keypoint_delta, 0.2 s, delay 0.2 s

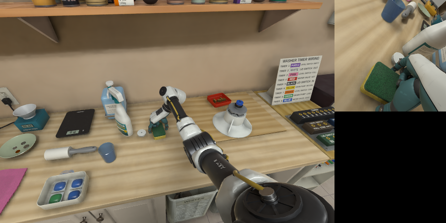R -49 614 567, 0 100 0, -97 0 -26, 53, tips 14 0 125, 15 93 125, 7 44 75, -10 41 66, -21 39 59. Base. Head -35 40. Camera 1537, 0 65 76, 100 0 0

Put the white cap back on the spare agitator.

R498460503497499491505500499t500504500i500495500m500500500r500500499l500500500 B500500500
